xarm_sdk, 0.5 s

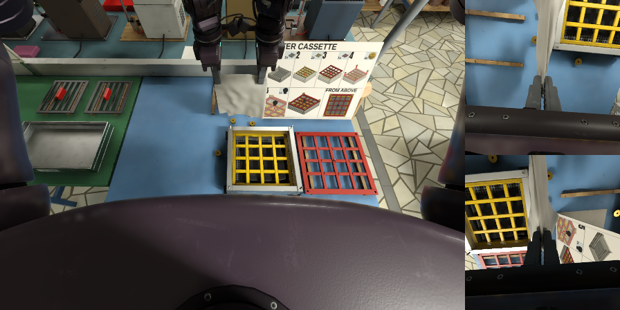R 566 -87 273, 0 0 -100, 100 0 0, 4. L 566 49 272, 0 -9 -100, -100 0 0, 4. Base. Camera 120 -1 668, 42 0 -91, 1 -100 0
right.set_servo_cartesian([566.2, -86.6, 272.6, 179.8, 0.0, 90.2])
right.set_gripper_position(28)
left.set_servo_cartesian([566.5, 48.9, 272.2, -179.9, -4.9, -90.0])
left.set_gripper_position(29)
base.move(0.0, 0.0, 0.0)

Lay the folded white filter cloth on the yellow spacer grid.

right.set_servo_cartesian([565.3, -86.8, 273.0, 179.8, 0.1, 90.1])
right.set_gripper_position(0)
left.set_servo_cartesian([565.6, 48.8, 272.6, -179.9, -4.8, -90.0])
left.set_gripper_position(45)
base.move(2.2, -90.0, 0.1)
